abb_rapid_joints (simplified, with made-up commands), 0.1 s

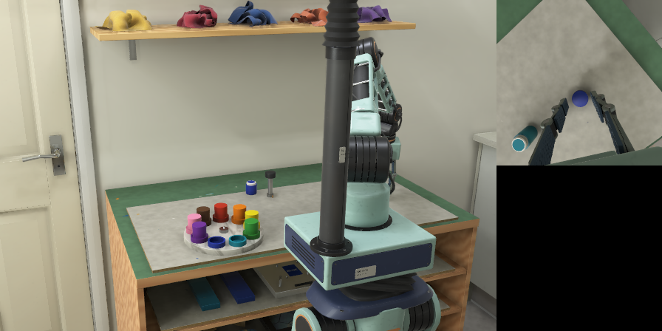R joints 25 53 -21 83 30 41 -34, 519 -383 920, 14 -6 -99, -42 -91 -1, 54. Torso joints 439. Base. Camera -1020 667 1607, 89 -33 -32, -35 -94 0
MoveAbsJ [25.5,53.2,-21.4,82.5,30.0,41.1,-34.3], v10, fine, tool0;
g_MoveTo 53.6;
Set_torso [439.1];
Set_base [0.0,0.0,0.0];

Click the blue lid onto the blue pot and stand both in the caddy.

MoveAbsJ [25.3,53.1,-21.3,82.9,30.1,40.4,-34.4], v20, fine, tool0;
Set_base [0.1,0.1,0.0];
